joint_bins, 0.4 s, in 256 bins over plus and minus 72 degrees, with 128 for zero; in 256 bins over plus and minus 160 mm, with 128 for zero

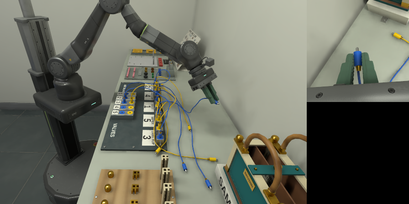R joints -23 50 66 -37 30 -109, 800 186 192, 67 -4 -74, -28 -94 -20, 12. Torso joints 490. Camera 946 -493 570, -46 71 -53, 82 57 4

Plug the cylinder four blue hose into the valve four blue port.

131 107 147 168 140 115 0 128
